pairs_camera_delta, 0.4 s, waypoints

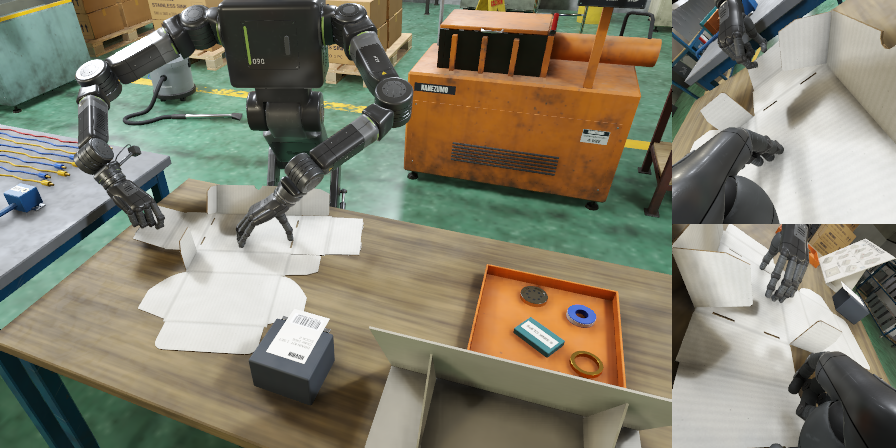R -485 9 1299, 11 84 53, 84 20 -50, 34, tips 14 12 110, 16 79 109, 6 44 75, -10 40 66, -22 39 60. L -177 35 1266, 0 82 57, 100 -1 1, 96, tips 15 13 122, 21 -106 124, 4 -106 125, -13 -107 122, -28 -104 102. Base. Camera 778, -4 -81 -59

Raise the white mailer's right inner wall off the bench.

R: position x=+30 y=-25 z=-17 rotation rx=+0.1 ry=-3.3 rz=-3.2 grip=-7 thumb thumb_x=+6 thumb_y=+7 thumb_z=-3 index index_x=+0 index_y=+0 index_z=+0 middle middle_x=+0 middle_y=+0 middle_z=+0 ring ring_x=+0 ring_y=-1 ring_z=+0 little little_x=+0 little_y=+0 little_z=+0 | L: position x=+4 y=+11 z=+16 rotation rx=+1.1 ry=+1.0 rz=-1.1 grip=-7 thumb thumb_x=+3 thumb_y=-6 thumb_z=+2 middle middle_x=+1 middle_y=+6 middle_z=+3 | base forward=+0 left=+0 turn_left=+0.0
